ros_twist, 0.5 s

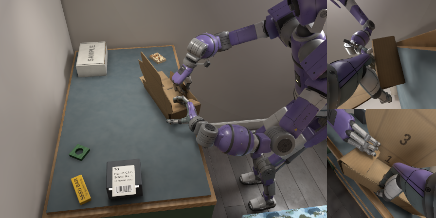R 553 -53 923, -20 -2 -98, 93 31 -19, 0, tips 14 35 123, 20 46 123, 3 47 122, -11 47 120. L 627 98 946, 78 -53 -33, 47 85 -24, 88, tips 15 1 124, 20 -109 123, 4 -94 125, -12 -95 122. Base. Camera 772 963 1796, -9 -72 -69, -99 12 0

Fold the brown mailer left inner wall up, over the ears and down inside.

right_twist: {linear: {x: 0.000, y: 0.000, z: 0.000}, angular: {x: 0.00, y: 0.00, z: 0.00}}
right_gripper: {position: 0.000}
right_thumb: {thumb_x: 0.000, thumb_y: 0.000, thumb_z: 0.000}
right_index: {index_x: 0.000, index_y: 0.000, index_z: 0.000}
right_middle: {middle_x: 0.000, middle_y: 0.000, middle_z: 0.000}
right_ring: {ring_x: 0.000, ring_y: 0.000, ring_z: 0.000}
left_twist: {linear: {x: 0.004, y: -0.004, z: 0.004}, angular: {x: 0.07, y: -0.03, z: -0.08}}
left_gripper: {position: 0.081}
left_thumb: {thumb_x: 0.000, thumb_y: 0.000, thumb_z: 0.000}
left_index: {index_x: 0.001, index_y: 0.015, index_z: 0.005}
left_middle: {middle_x: 0.000, middle_y: 0.000, middle_z: 0.000}
left_ring: {ring_x: 0.000, ring_y: 0.000, ring_z: 0.000}
cmd_vel: {linear: {x: 0.000, y: 0.000}, angular: {z: 0.000}}
